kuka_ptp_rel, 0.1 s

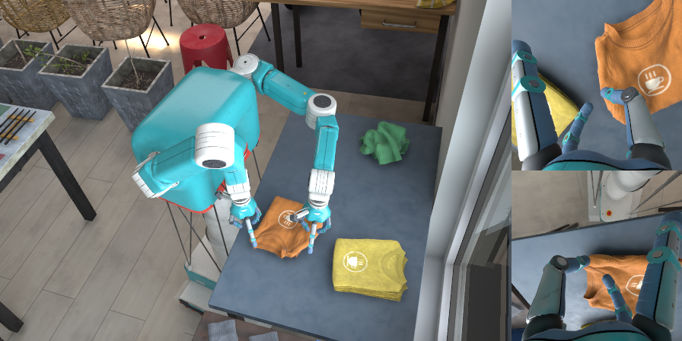R joints 135 29 -133 144 80 -24 81, 240 -145 89, 0 0 -100, 70 71 0, 30, tips 0 -22 123, 96 0 109, 0 21 124, -97 0 108. L joints 87 9 -71 65 -90 83 -92, 451 -85 100, -9 -14 -99, -95 -28 12, 20, tips 0 17 123, 97 0 108, 0 -17 123, -96 0 109. Torso joints 418. Base. Camera 841 -870 1369, -40 54 -74, 87 48 -12

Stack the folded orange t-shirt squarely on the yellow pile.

R: GRIP(29.6)
L: PTP_REL {A1 0.04, A2 0.29, A3 -0.24, A4 0.26, A5 -0.05, A6 0.34, A7 -0.82}
